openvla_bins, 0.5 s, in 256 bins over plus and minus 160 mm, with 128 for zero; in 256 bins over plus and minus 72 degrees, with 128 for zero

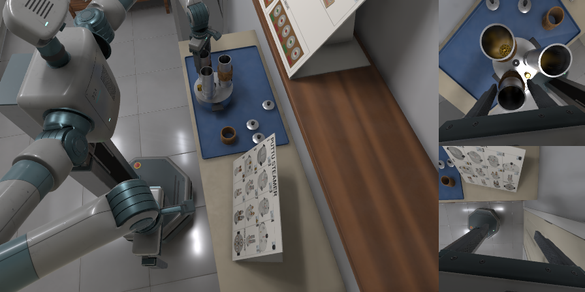R -136 220 721, 3 46 88, 1 89 -47, 128. L -71 -375 1328, 3 46 88, -41 81 -41, 83. Base. Camera 1209, -4 -47 -88

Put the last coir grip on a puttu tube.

128 128 128 128 128 128 255 134 118 69 128 128 128 166 128 128 128
